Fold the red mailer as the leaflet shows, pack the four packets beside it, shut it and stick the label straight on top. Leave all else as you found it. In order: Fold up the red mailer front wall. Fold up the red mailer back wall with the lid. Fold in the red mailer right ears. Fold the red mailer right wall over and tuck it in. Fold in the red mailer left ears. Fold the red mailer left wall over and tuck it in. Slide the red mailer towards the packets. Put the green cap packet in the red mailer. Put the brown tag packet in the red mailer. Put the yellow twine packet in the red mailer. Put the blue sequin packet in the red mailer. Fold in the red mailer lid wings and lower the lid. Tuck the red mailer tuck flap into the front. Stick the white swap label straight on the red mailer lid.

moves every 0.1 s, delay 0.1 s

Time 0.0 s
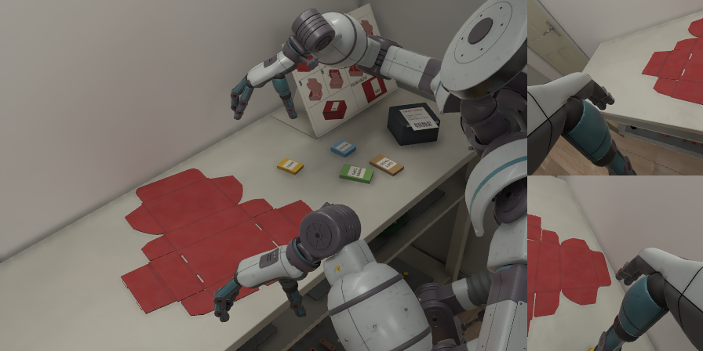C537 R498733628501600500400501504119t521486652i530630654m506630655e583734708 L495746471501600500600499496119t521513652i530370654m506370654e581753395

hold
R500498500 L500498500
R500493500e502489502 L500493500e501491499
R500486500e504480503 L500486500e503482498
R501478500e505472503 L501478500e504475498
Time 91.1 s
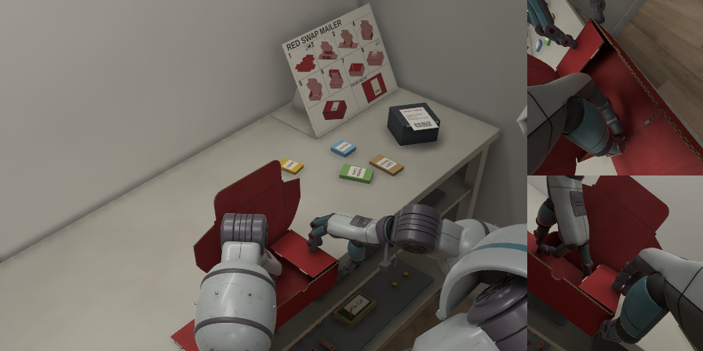C537 R534768531473593523422464552059t522521653i530600654m506600654e673773504 L485780509458591497436468430065t518467655i529448645m503315631e484741386

R485509516501504498500t499500500i500496500
R483508512500510497500t500499501m500499501
R489508507499507497500t501499501m500500501
R495508505499503498500t503500501m500501501
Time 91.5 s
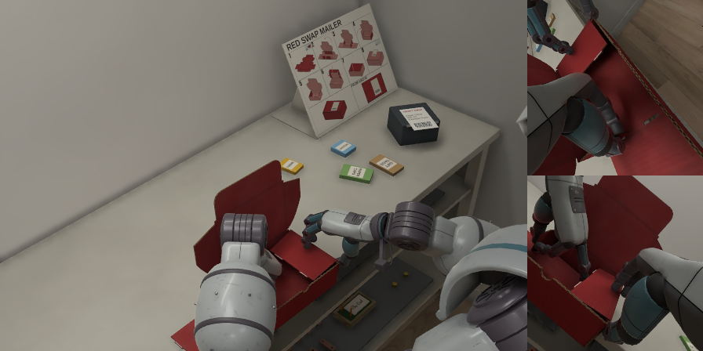C537 R530768535473593527423463551059t518516653i531596654m506596654e670773506 L485780509458591497436468430065t518467655i529449645m503315631e484741386

Rt505502501i499500501
R498508504i499501501
R497508504500501497500t505501500i499498501m500498500
R496508503504499495500t504501500i499495500m500494500
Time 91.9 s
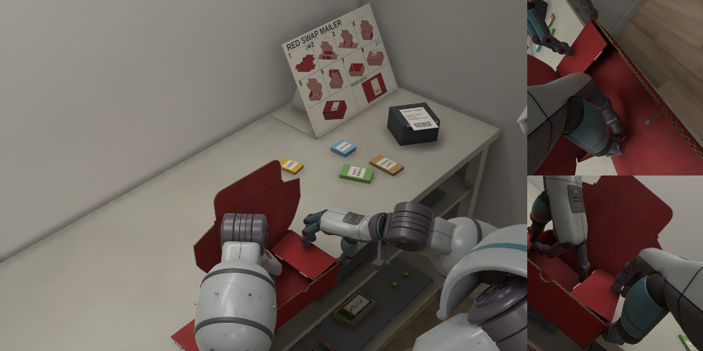C537 R530768535473592527423462551060t518516654i530597655m506597655e670773506 L485780509458591497436468430065t518467655i529449645m503315631e484741386

R494508502509496493500i499491500m500491500
R494509501511492494500t503501500i500489500m500489500
R493509501510488496500i500495500m501499499
R494508501507484498500t502513499i500495499m501498498
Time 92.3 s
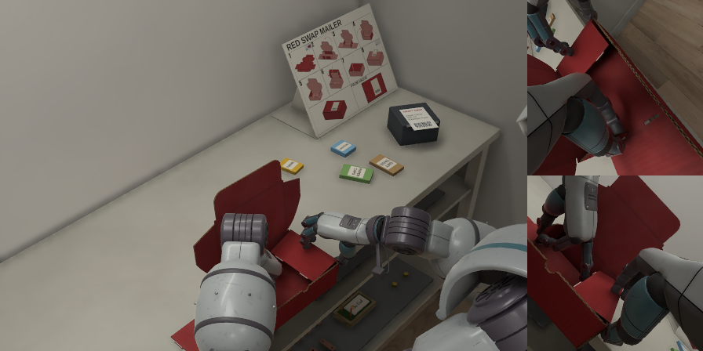C537 R529768535475589538417460540055t520515653i529591655m504589655e670772509 L485780509458591497435468430065t518467655i529449645m503315631e484741386

R493508500504479499500t502526497i500487497m502494498
R492508500500474499500e523464553
R490509499497471498500t501510499i501492499m502500501e519453565
R490512498495470493500t500495501i501498500m502506502
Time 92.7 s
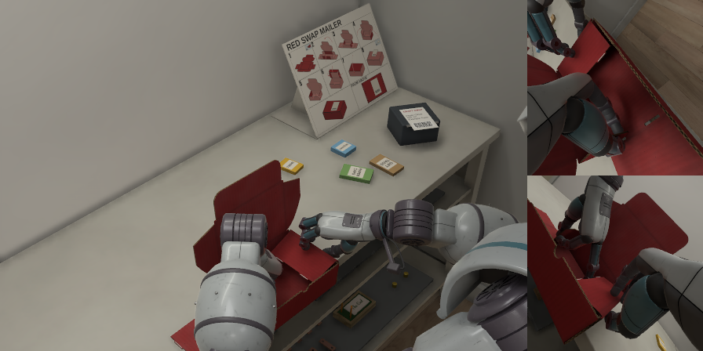C537 R527768538465586536410458513024t522538651i529585654m504578651e678763523 L486780509459591498435469430064t518467655i529448645m503316632e484741386

R490516497494470488500t500488502i501503501m502511504e493444569
R490520500495471483500t500489501e480456553
R490523499496471480500e468474534 L498514500490499506500
R491525496497477482500t500497500e468488520
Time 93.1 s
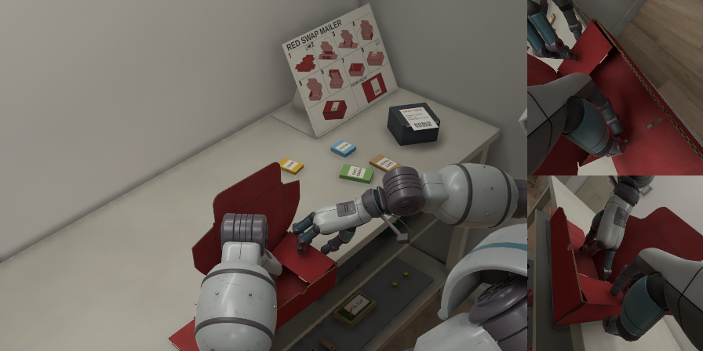C537 R525768538467592520407471479032t522527653i530588654m506571644e679743548 L485780509458591498436469430065t519467656i529448645m503316632e484741386

R499502501500508504500e509506492 L497503501500500500500
hold
R504502503500511508500 L497502501497500502500m502500499
Rt500505500i500495499m500506505 Lm500495494
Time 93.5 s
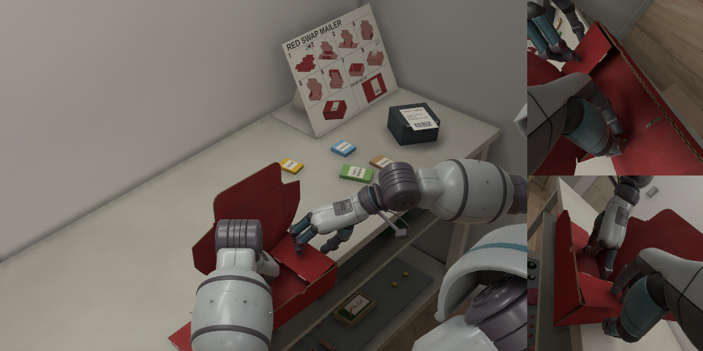C537 R524768537466592521407470481040t522525653i530588655m506583652e677742549 L485780508461592501435473429061t518467655i529449645m506322638e485741382

Ri500495500m500497501
Ri500495499m500496500 Lm500495493
Ri500497500 Lm500496495
R500506502499499497500 L500504500496500502500m499497498
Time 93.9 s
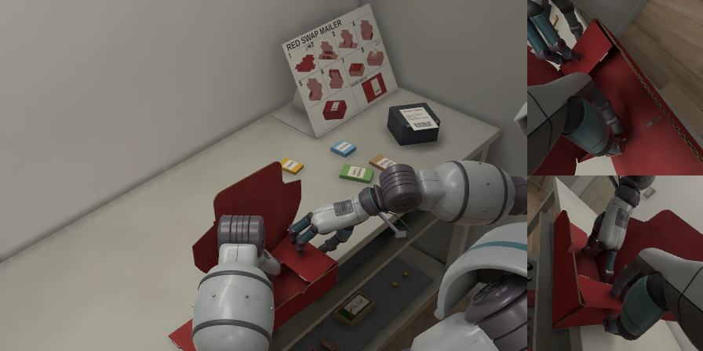C537 R524768538465592520407469480034t522530653i530584654m506585654e678742549 L485780509459591499435471430064t518467655i529449645m506317631e484741385

R498515501498492492500 L500510501491500505500
R497524500497485486500 L500515501487499508500
R496526501499479481500 L500516500488499507500m503509510
R495523502502477479500 Lm507512512
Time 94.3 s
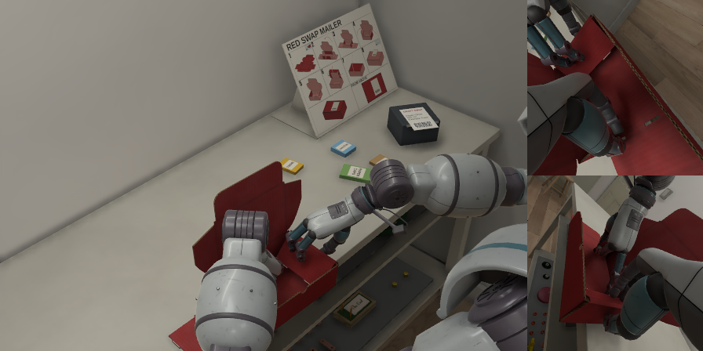C537 R524774536476596514408483464033t522530653i530582654m506586654e671735556 L485780509456590494437465431069t519467655i529448645m501309623e484740388

R494516503505478480500
R496514501505482482500
R497511501503488485500t500503500i500498500m500495500
R498509501501493489500
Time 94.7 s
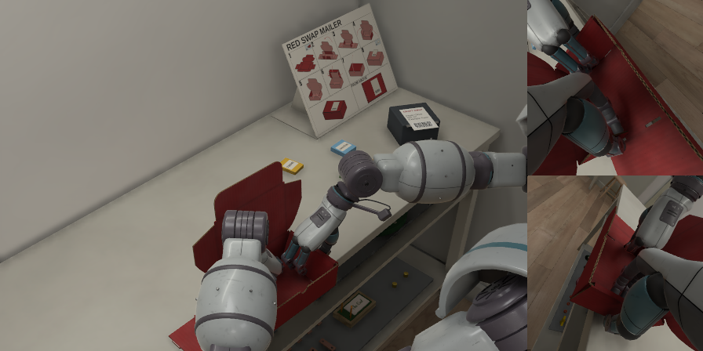C537 R523779536494598517418504443032t522530653i530582654m506584654e658730562 L485780509457590495436466431068t519467655i529448645m502310625e484740388

R499506502500497494500i500497500
Rt500502500i500497500m500497500
hold
hold
Ri500498499
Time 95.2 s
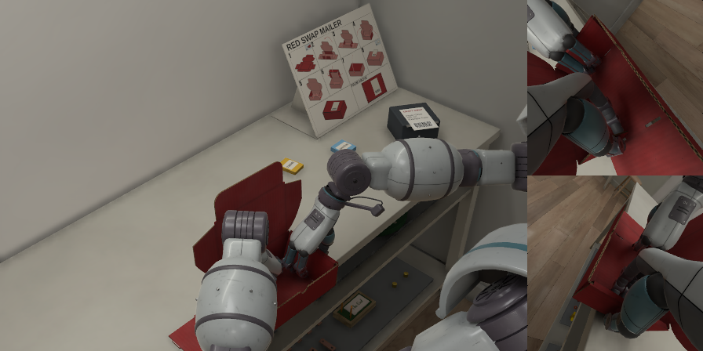C537 R523780536499599517421510439027t522532653i530580655m506580654e652729563 L485780509457590495437466431068t519467655i529448645m503310624e484740388

R502503502501502502500t500502499
R504503502501504504500
R505502502500503504500t500503499
R505502504499502502500i500497500m500496499
R505502505499501501500t500503500i500496499m500494498
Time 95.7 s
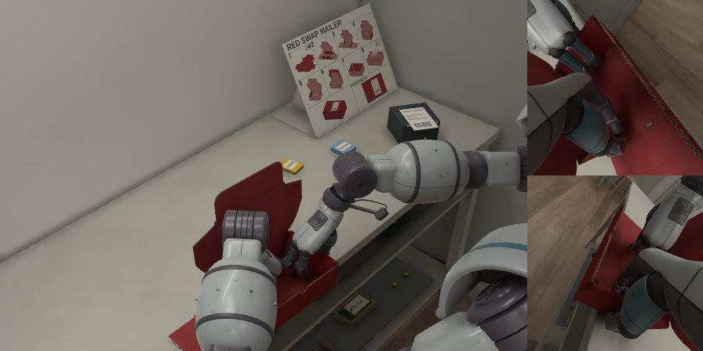C537 R524780536496598518419507441027t522534652i530581654m506582655e655729562 L485780509457590495437466431068t519467655i529448645m503310624e484740388

R505502505499500501500t500503500m500495498
R505502505498500502500
R506502506
R505502506499500501500i500494499
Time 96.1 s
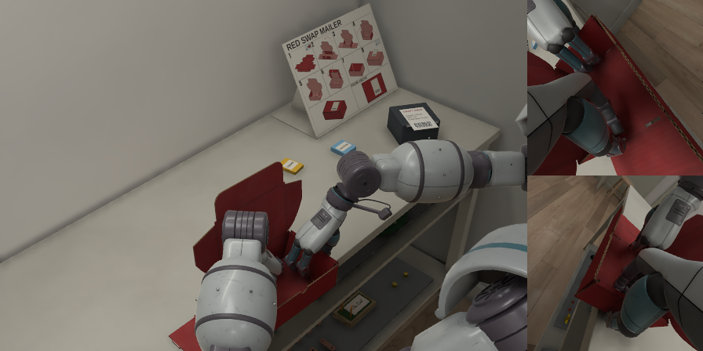C537 R525780537493598516419504441026t522537652i530582655m505584656e658729562 L485780509457590495437466431068t519467655i529448645m503310624e484740388

R504502505499500501500t500502499i500492498m501491497
R504502505499500501500t500503499i500491498
R504502505499500501500t500503499i500490498
Rt500503499m500490497
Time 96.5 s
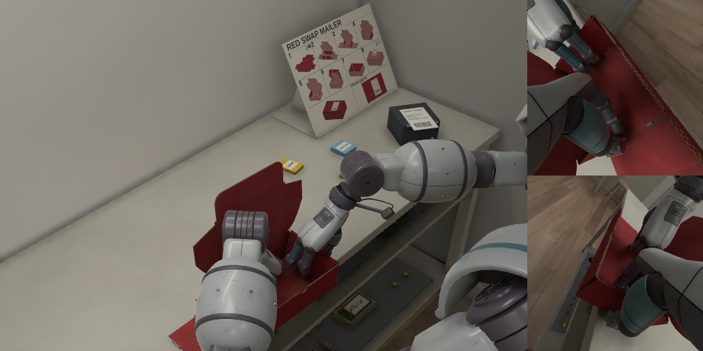C537 R525780537491599514419501441026t522539651i530584655m506586656e660729562 L485780509457590495437466431068t519467655i529448645m503310624e484740388

Rt500503499i499489497
Rt500504499i499488497m500489497
Rt500504499
Rt501505499i500487497
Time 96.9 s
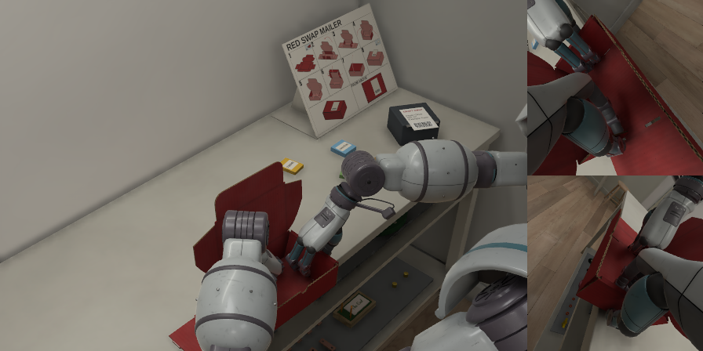C537 R525780537490599514420500440024t522540651i529584655m505585656e661729562 L485780509457590495437466431068t519467655i529448645m502310624e484740388

Rt500508502i501493501m500492501
Rt501509501i501489498m500490499
hold
Rt500507499i500488497
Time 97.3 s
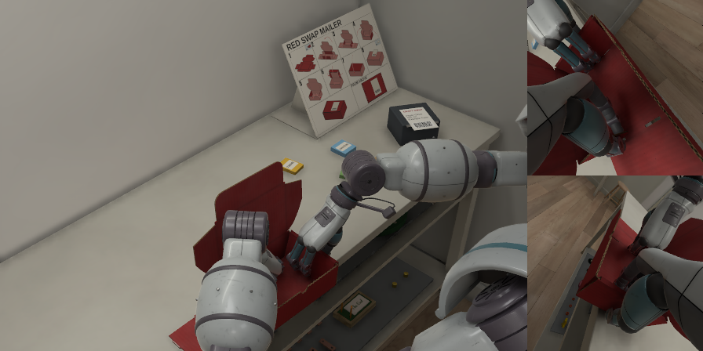C537 R525780537490599514420500440022t522542653i530584657m505586658e661729562 L485780509457590495437466431068t519467655i529448645m502310624e484740388

R502504504
Ri500489498
Rt501507498
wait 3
R501505503504502494500
R500506503507503490500
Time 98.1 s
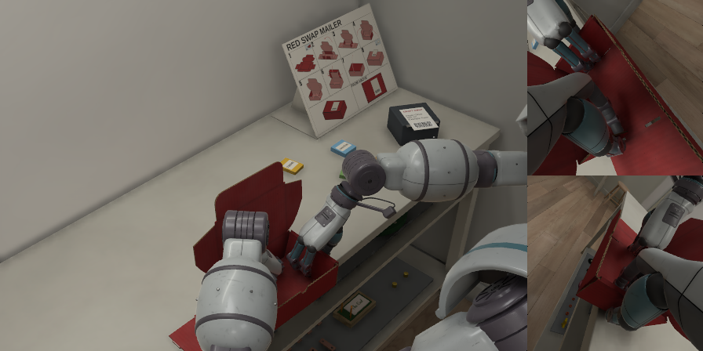C537 R525780537490599514420500440022t522542654i531584656m505586658e661729562 L485780509457590495437466431068t519467655i529448645m502310624e484740388

R501505503504502494500
R503505505498500501500
R505504506495499505500
R505503506495499506500
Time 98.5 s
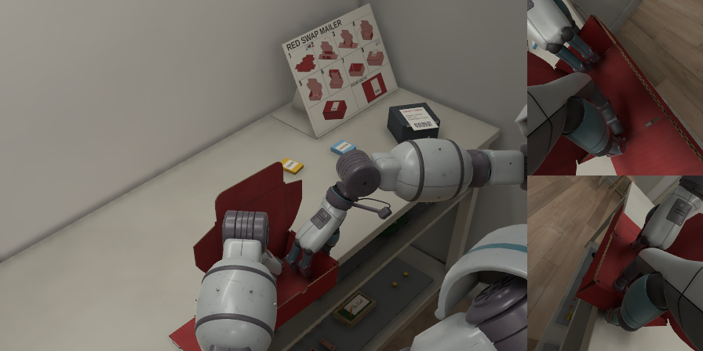C537 R525779537495598517419506441022t522541654i531583656m505585658e658729563 L485780509457590495437466430068t519467655i529448645m502310624e484740388

R504503506497500504500
hold
hold
hold
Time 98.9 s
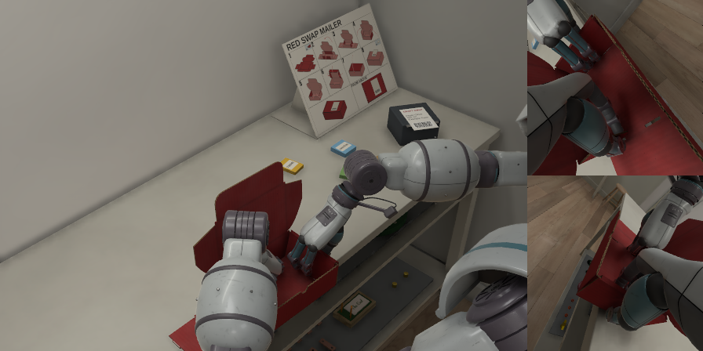C537 R526780537488599512420498440020t522543653i531583656m505585658e662729562 L485780509457590495437466430068t519467655i529448645m502310624e484740388

Rt501512498i499493498m501495497
Rt504524492i499488497m501489498
hold
Rt503521492i500486497
hold
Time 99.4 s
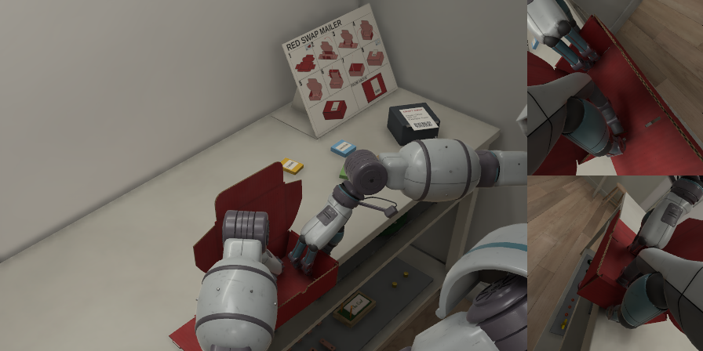C537 R526780538489599513420498440017t522547653i530583656m505586658e662729562 L485780509457590495437466431068t519467655i529448645m503310624e484740388

hold
hold
hold
hold
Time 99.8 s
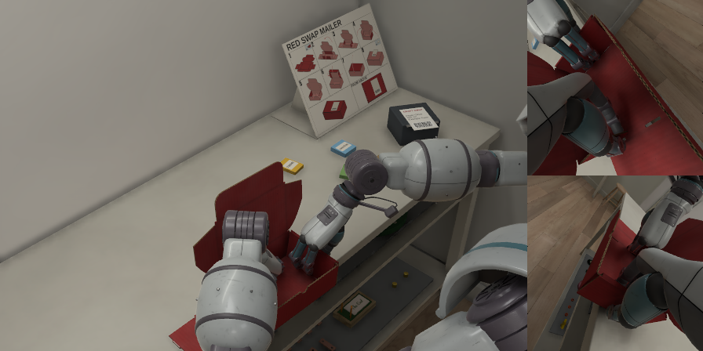C537 R526780538488598513420498440015t522547653i531582656m505584658e662729562 L485780509457590495437466431068t519467655i529448645m503310624e484740388

hold
hold
R498504500504502493500
R497505499508503489500
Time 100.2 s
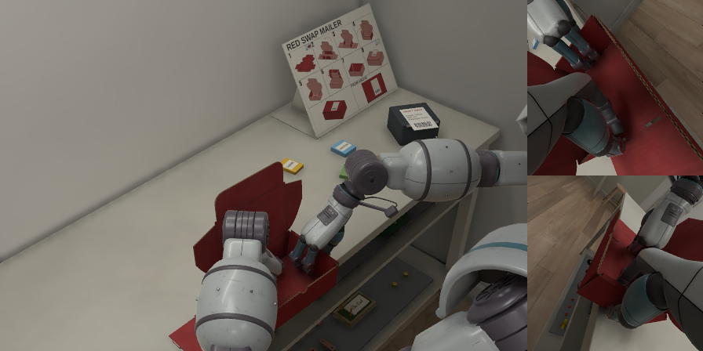C537 R526780538488598513420498440014t523547653i531581656m505584658e662729562 L485780509457590495437466431068t519467655i529448645m503310624e484740388

R498505500505502493500
R500504502499500500500
R502503503494499505500
R502503503494499506500
